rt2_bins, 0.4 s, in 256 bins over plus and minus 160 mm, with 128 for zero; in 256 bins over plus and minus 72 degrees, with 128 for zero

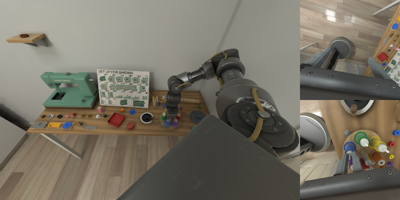R 366 -422 94, 0 0 -100, 77 -64 0, 14. L 380 280 482, 0 0 -100, 78 -62 0, 110. Base. Camera 112 -50 747, 53 -43 -73, -63 -78 0

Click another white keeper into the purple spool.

0 128 127 144 128 128 128 223 128 128 128 128 128 128 0 128 128 128
